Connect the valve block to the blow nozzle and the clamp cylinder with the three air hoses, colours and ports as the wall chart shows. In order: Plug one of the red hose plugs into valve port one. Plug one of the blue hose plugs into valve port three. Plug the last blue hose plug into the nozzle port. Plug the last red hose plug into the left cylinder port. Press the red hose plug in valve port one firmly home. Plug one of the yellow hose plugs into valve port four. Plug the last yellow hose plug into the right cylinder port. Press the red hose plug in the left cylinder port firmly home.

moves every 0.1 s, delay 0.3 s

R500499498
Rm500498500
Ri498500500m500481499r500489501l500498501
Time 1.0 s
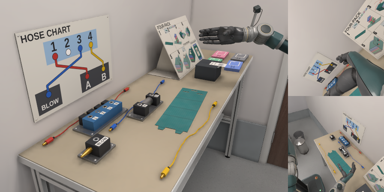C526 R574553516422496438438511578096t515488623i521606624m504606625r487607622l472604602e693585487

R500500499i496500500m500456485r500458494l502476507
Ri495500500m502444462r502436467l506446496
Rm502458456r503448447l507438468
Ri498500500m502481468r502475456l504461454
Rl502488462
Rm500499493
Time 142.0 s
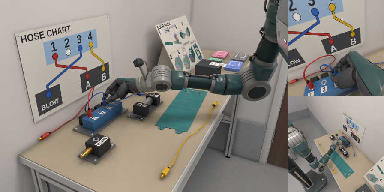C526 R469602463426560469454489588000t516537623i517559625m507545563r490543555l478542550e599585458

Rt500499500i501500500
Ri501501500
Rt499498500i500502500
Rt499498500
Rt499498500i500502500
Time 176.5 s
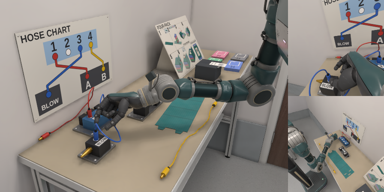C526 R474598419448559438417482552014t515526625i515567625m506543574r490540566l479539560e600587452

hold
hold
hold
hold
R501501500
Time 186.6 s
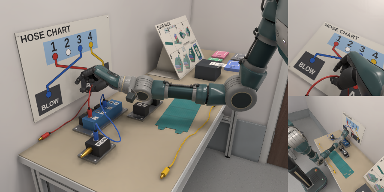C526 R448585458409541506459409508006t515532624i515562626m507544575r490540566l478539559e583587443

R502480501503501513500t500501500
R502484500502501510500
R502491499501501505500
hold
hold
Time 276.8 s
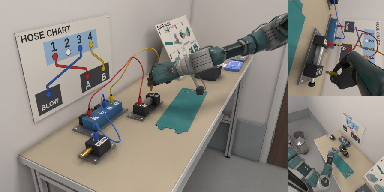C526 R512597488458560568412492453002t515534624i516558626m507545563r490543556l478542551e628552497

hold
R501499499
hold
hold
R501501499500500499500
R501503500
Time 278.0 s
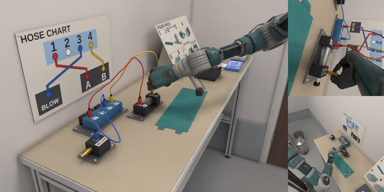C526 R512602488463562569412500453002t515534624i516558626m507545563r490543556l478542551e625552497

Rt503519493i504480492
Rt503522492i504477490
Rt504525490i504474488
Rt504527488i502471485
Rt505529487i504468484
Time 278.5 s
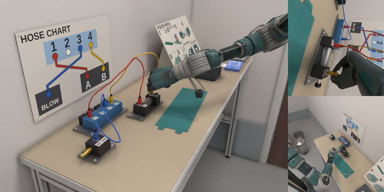C526 R512603488462562569412500453002t514535624i517558626m507545563r490543556l478542551e625553496

hold
hold
Rt505530486
hold
R502502500500500501500
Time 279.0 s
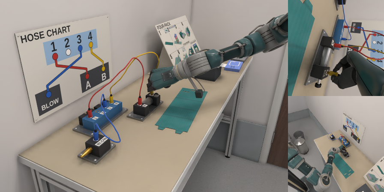C526 R512603488462562569412499453001t514536624i516558626m507545563r490543556l478542551e625553496

R503503500499500503500
R503505501498500504500
R503506501497501504500
R503507501498501504500
R503506501498500504500e506501498
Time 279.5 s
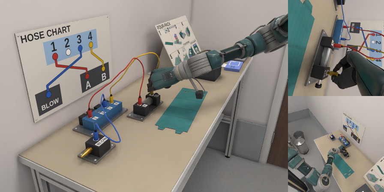C526 R512603488460562568412496452001t513536624i516558626m507545563r490543556l478542551e626553496

hold
hold
hold
R501502500
R500501500
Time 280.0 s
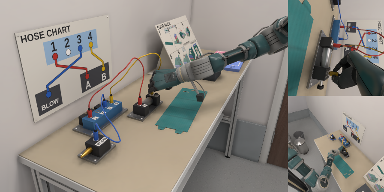C526 R512604488456561566413489453000t512537623i516558626m507545563r490543556l478542551e629554495

R500500500t505521492i504476489m500500502r500499502l500499501
Rt504506498i502492496m500499504r500498506l501498505
Rt503494501i499504499m499499509r500497507l501499506
Rt502492501i498506500r500499507l501498507
Rt502492501i497506500m500500504
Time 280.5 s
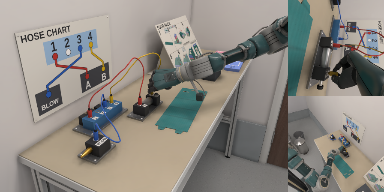C526 R512604488457562566412489453000t513536624i518559626m507545564r490542557l478541551e629554495

Rt501496500m500500502r500501503
Rt500499500i499501500m500500502r500500502l500500501
R501499499500500502500t500501500i500499500
R502497499497500507500
R503496499494500511500m500500501
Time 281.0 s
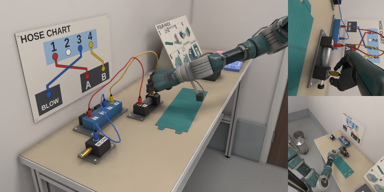C526 R512605488457562566412489453011t515528624i515565626m506544572r490541565l479539559e629554495

R503494500493500514500
R503495500493500515500
R503495500493500515500
R503496500494500513500
R503498500497501508500
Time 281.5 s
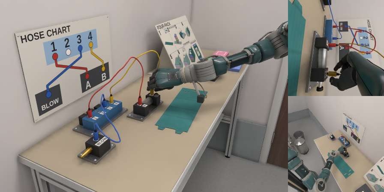C526 R513603488447560561416471455010t515529625i515564626m506544574r490540566l479539559e634558492

hold
R500498499500500501500
R500499499
hold
hold
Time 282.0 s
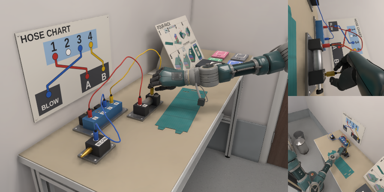C526 R513601488439555557421456458010t515529625i515564626m506544574r490540566l479539559e642567481

hold
hold
hold
hold
hold
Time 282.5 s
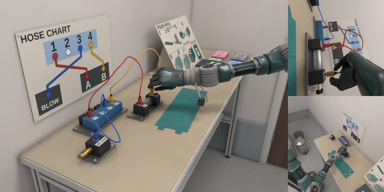C526 R513601488439555556421455458010t515529625i515564626m506544574r490540566l479539559e642567481

hold
hold
hold
hold
hold
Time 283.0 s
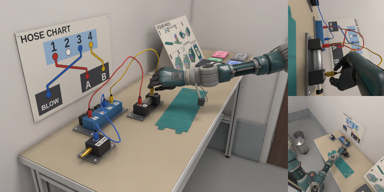C526 R513601488439555556421455458010t515529625i515564626m506544574r490540566l479539559e642567481

R501499500
R502498500t500503500i501496500
Rt500505500i501494500
Rt500505500
Rt500505500i500499500
Rt500505500i500500499
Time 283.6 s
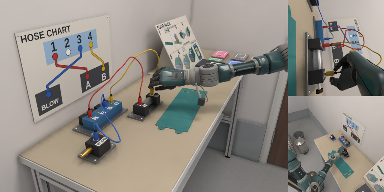C526 R513601489439555556421455458008t515530625i516563626m506544574r490540566l479539559e642567481

Rt500505500
Rt500505498i501492498
Rt501511496i502484496m500499497r500500497l500500498
R501500499t501515493i503480493m500500497l501500497
R502502498t501516494i503480493m500500497r500500497
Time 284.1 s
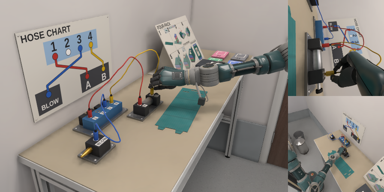C526 R514601489439555556421455458002t515537625i516562626m506544574r490540566l479539559e643567481

R503504498500500501500t502519492i504478491m500500497r500500497l501501497
R504506498499500501500t503521491i505476490m500500497r500500497
R504508499498500501500t503524490i505473488m500500497l500500498
R503509499t504525488i506470486m500500497r500500497l500500498
Rt503520492i505474489m500500497l500500498
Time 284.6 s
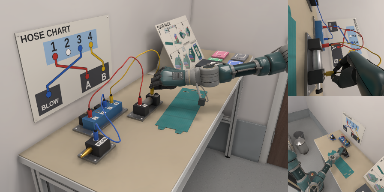C526 R514601489438554556422454458000t515538623i516560626m506544570r490540562l479540556e643568480

Rt503514495i504478492m500500497r500501498
Rt502506498i503484494l500501499
Rt501501500i502488497m500500501r500502500l500501501
R501508501m500500503r500501502l500500502
R502510502
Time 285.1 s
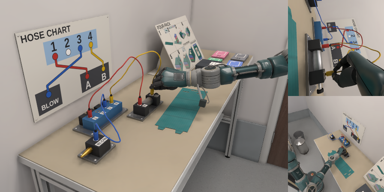C526 R514601488437554555423452458000t514543622i515562626m506544566r490540558l479540553e644570476

R503512503m500500503r500499503l500499502
R503513502e501505494
R502514502e501505495
R501514501t501501500e500503496
R500508502t501502500i503482495e499502498
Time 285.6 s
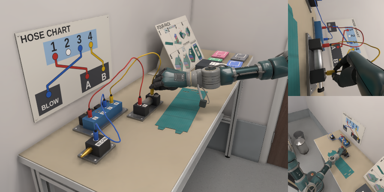C526 R515602489436554555423452458000t515543622i515565627m507544569r490541561l478540555e645571475

R501504502t501504499i502482495e499500500
R501504503t501505498i502481494m500500499r499500499e498500500
R500504502t502506498i503480494e498500500
Rt502507497i504479493r500501499l501500499e499501499
hold
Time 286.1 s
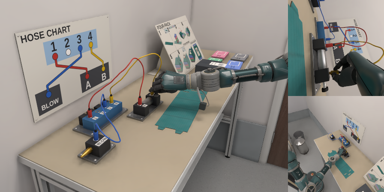C526 R515605488437554555423453458000t515543623i515565627m507544570r490541562l478540556e645573474

Rt502509496i503477492m500500499r500501499
Rt502510496i503476492m500500498l500501499
Rt502511495i503475491r500500499
R500502502t503512495i504474491
R497498500t503513495i504473490
R496496499t502508497i503484495e495495509
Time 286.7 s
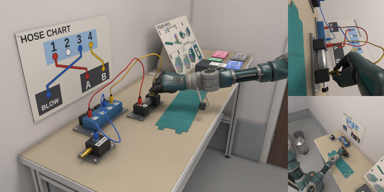C526 R514605488437555555423453458000t514544622i515564627m507544567r490542560l479540554e644573474

R496496499t500502499i500498499e496497506
Rt500501499i499503500e498499502
Rt500500499i499503500
Ri499503500
R500499499t500499500i499503500
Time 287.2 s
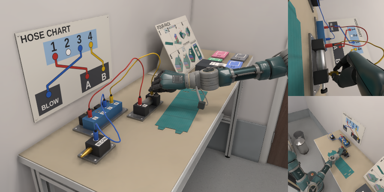C526 R513604488438555555422453459000t514541623i515563627m507544567r490541560l478541554e643571476

Rt500493501i499504499m500500502r500500502l500500501
Rt500490502i500501499m500499504r500500503l500498503
Rt501488502i500498499
Rt501493501m500499504r500500502l501499503
R500497499501500500500t500498501i500497500r500500502
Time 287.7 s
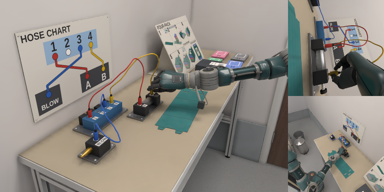C526 R513604488438555555422453458004t514537623i514568626m507544568r490541561l478541555e643571476

R499491499501500499500l501500502
R499489500501500498500t500501500m499501502r500500502l500500502e496484520
R500493500e497488515
Rr500499501
R501499498
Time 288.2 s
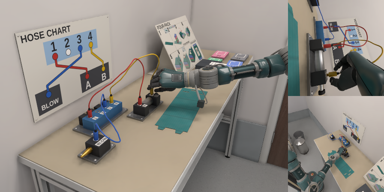C526 R513602488438555556422454458010t515529625i515565626m507543572r490541564l479539559e642570478

Rr500499501
hold
hold
R500498501
R499497503t500501500i500496499
Rt500504500i501493499
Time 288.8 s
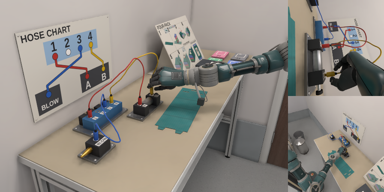C526 R513601488439556556421455458010t515530624i515565626m506544574r490540566l479539560e642567482

hold
Rt500504500i500495500
Rt500504500i500501500
Rt500504500
Rt501507498i502492497r500500499l500500499
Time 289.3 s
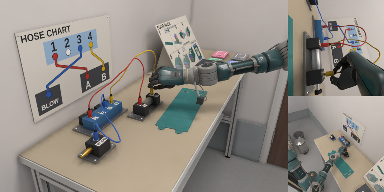C526 R512600489439556556421455458004t515533624i516560625m506544574r490540566l479539560e641566483

Rt501512496i502484495m500500497r500500497l500500497
Ri502484495l501500497
R502501498t501512496m500500497r500500497
R503503498i503485495m500500497r500500497l501501497
R504506498500500501500t502514495i503484494m500500497
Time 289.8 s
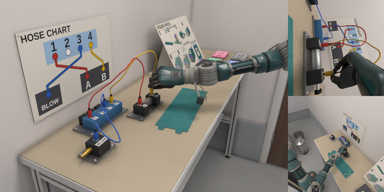C526 R512600489439556556421455458001t515536624i516558625m506544572r491540564l479539558e641566483

R504509498499500502500t502517493i503480492m500500497r500500497
R503510498t503520492i504477490m500500497r499500497l500500498
R502508499t503522491i505474489m500500497l500500498
Rt504524490i506471487m500500497r500501497l500500498
Rt504525489i506470486m500500497r500501498l500501498
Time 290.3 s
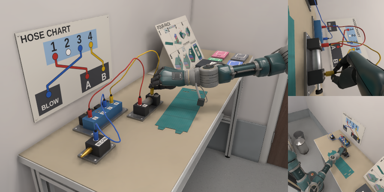C526 R513601489437554556423453458000t514538623i515559626m506544568r491540560l479540554e643569479

Ri506468485m500500497
Rt504525489m500501498r500501499
R501509499
R501512499
R502513498i507466484r499502499l500501499
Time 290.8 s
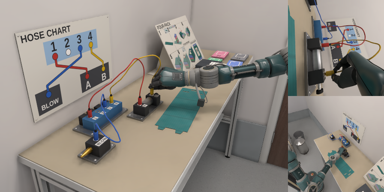C526 R513601489437554556423452458000t514539623i515560626m506544564r490541557l479541552e643570478

R503514499
R503514499
R502512499
R501511500
R500512500
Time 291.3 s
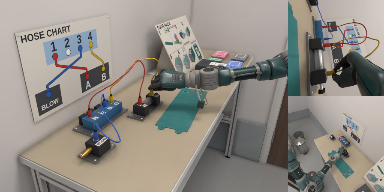C526 R513603489436553556423452458000t513542623i515562627m506545563r490543556l478542551e643572475

R499512499
hold
R499511499
hold
hold
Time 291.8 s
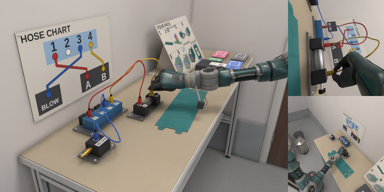C526 R513603489436553556423452458000t513542623i515562627m506545563r490543556l478542551e643573474

R499507499
R498503499
R498499499
R498496498t505525488
R498495498
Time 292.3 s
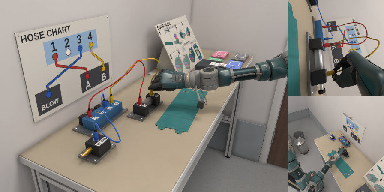C526 R513603489436553556423452458000t513541623i515561627m506545563r490543556l478542551e643572475

hold
hold
R500496499
hold
Rt504525489i505471486m500500499
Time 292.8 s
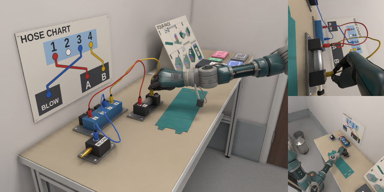C526 R512602489438555555422453459000t514538624i516558626m506545563r490543556l478542551e642569479

Rt503517494i504479492
R500499498t503520492i504477490
R500503498t502517494i501480492
R501504498t502511496i499486494m500499503r500499502l500499501
Rt503500499i499499498m500498505r500499504l501498505
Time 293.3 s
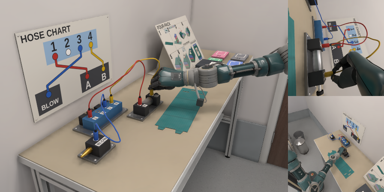C526 R512601489437555556422453458000t514537624i520557626m506545562r490543556l478542551e642569480

Rt503492500i499507499m500498510r501497507l500499506
Rt503491501i498509500m500499506r500498508l501498507
Rt503491501i498508500
Rt501496501i499504500m500500502
Rt500499500i500501500m500500502l500500501
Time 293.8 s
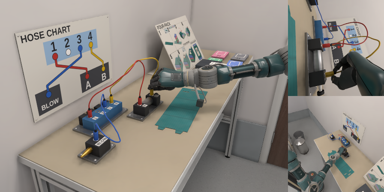C526 R512602489437555556422453458004t514533624i516560625m506543570r490541561l478540556e642570479

Rt500501500m500500502r500500501
R500496498501500499500i500499500m500501502
R500493496502500496500i500499500
R502488490505500491500
R505486484507500486500t500497500i500503500
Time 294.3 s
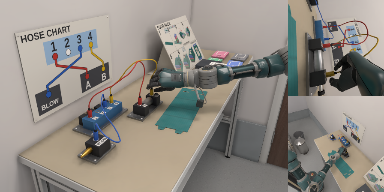C526 R512602489438555556422453458012t515528624i515566625m506543573r490540566l478539559e642570478

R509483477509500483500i500503500
R512481474508500483500t500498500
R510486480505500489500
hold
hold
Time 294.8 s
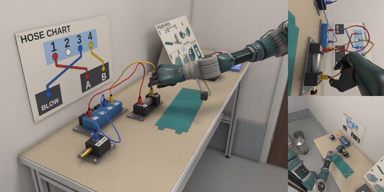C526 R515596482449560562415476454015t515526624i515568625m506544574r490540566l478539559e636556493

hold
hold
hold
R498501485499500502500t500501500i500499500
R496504472499500504500
R493506464498500505500t500506499i500495499m500500499r500500499e492524482
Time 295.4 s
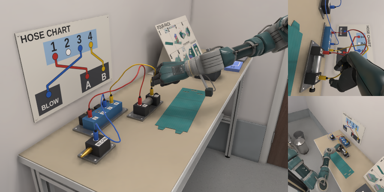C526 R517594479454561564413483454016t515525624i515568625m506544574r490540566l478539559e633553496

R489506466497500505500t500502500i500498500m500499500r500501500
R481508471496500507500t500506499i500494499m500500499r500500499
R476510480496500509500t500499500i500501500m500500501r500500501
R475511495496500510500
R477511509495500510500
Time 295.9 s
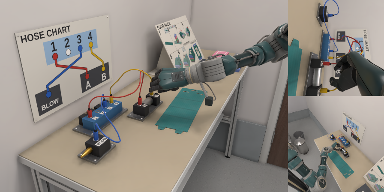C526 R514596466450560562414476454010t515529624i515565625m506544574r490540566l478539559e630562489

R484509516496500509500
R490506515497500506500
R496502508498499503500
hold
hold
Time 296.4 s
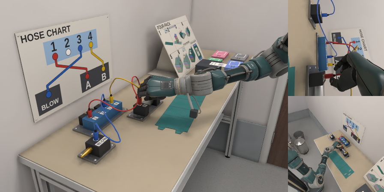C526 R502601465441556557420458458011t515528624i515566625m506544575r490540566l478539559e626572478

hold
hold
R501500501t500501500i500499500
R501500502t500503500i500497500m500500499r500500499
Rt501512497i501489497m500500497r500500497l501500498
Rt500503500i500497500m499500500r500501500l501500500
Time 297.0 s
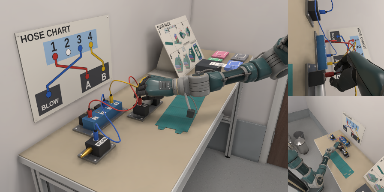C526 R500602467439556556421456458012t515528624i515566625m506544575r490540566l478539559e627573478

Rt500502501i500498501m500500501r500500501
Rt500503500i500498500m500500501r500500501l500500501
Rt501516495i502485495m500500497r500500497l500500498
Rt502517494i503483494
R502501498500500501500t501511497i502489497m500500497l501500497
